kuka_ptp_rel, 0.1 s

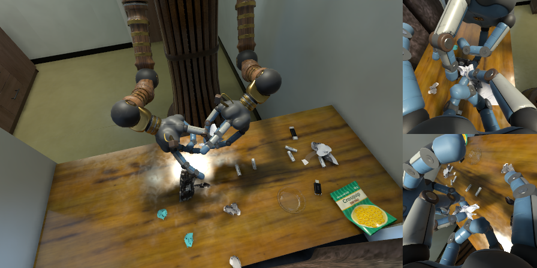R joints 12 29 -6 93 55 -100 126, 773 -110 1012, 24 76 -60, -23 -56 -80, 70, tips 0 -45 179, 109 0 179, 0 45 179, 26 0 113. L joints -4 28 -9 95 47 -88 76, 757 -85 1010, 24 -76 -61, -71 -56 42, 2, tips 0 8 177, 139 0 161, 1 -13 180, 26 0 114. Torso joints 395. Camera 1116 -163 1610, -55 8 -83, 22 97 -5

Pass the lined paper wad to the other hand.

R: GRIP(55.3)
R: SET_thumb({thumb_x 0.0, thumb_y 5.0, thumb_z 1.5})
R: SET_middle({middle_x 0.0, middle_y -3.4, middle_z 1.0})
L: GRIP(0.0)
